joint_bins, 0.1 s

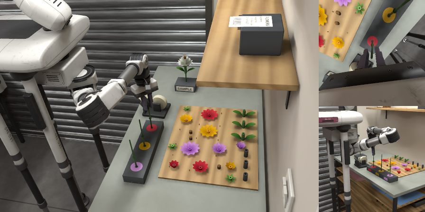R joints 60 109 -69 145 -67 90 -48, 500 66 174, 8 -8 -99, -70 -72 0, 19. Torso joints 636. Base. Camera 910 -976 997, -26 76 -60, 96 25 -10

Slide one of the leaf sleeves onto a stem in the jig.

128 128 128 128 128 128 128 45 128 128 128 128
